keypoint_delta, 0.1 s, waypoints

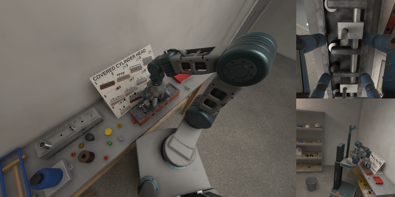R 41 601 376, -1 100 1, 7 -1 100, 100, tips 0 -59 158, 59 0 157, 0 59 157, -59 0 157. Base. Head -10 58. Camera 696, 0 85 53, 100 0 0

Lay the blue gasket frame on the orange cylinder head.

R499480501501499494503501502t500499500i501500500m500501500r500500500 B500500500 E500498
